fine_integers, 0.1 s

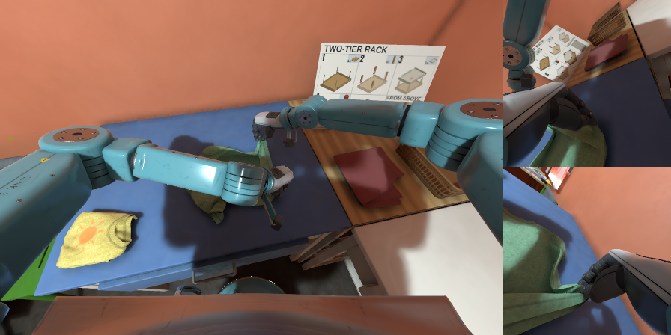R 611 -30 847, 12 17 -98, 58 79 21, 0, tips 14 44 122, 21 51 125, 4 53 125. L 393 -75 848, 5 -5 -100, -73 68 -7, 0, tips 10 -50 122, 20 -37 120, 5 -57 129. Base. Head 0 55. Camera 155 0 1315, 57 0 -82, 0 -100 0
61072,-2983,84691,9469,29111,3121,0,1372,4425,12228,2111,5138,12512,397,5274,12457,39344,-7537,84751,-12442,28566,-957,0,1000,-4956,12208,1972,-3727,12015,489,-5655,12859,0,0,0,-10,9586

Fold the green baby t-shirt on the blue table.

61557,-5040,82118,9513,29244,2798,0,1956,7202,10726,1915,3022,11407,483,4241,11914,39791,-9602,82206,-13874,27752,-1290,0,1883,-7760,10667,1806,-2572,11304,498,-3763,11841,8,-12,-2,-21,9584
